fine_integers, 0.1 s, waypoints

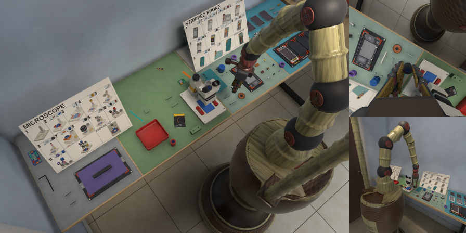R 392 -178 935, 2 0 -100, -35 94 -1, 25. Base. Camera 119 619 2092, 29 -35 -89, -73 -68 3
39190,-17826,93498,-5631,30730,-106,2460,0,0,0

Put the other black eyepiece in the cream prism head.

40107,-15082,103587,-9306,28872,-866,0,4,-8,0
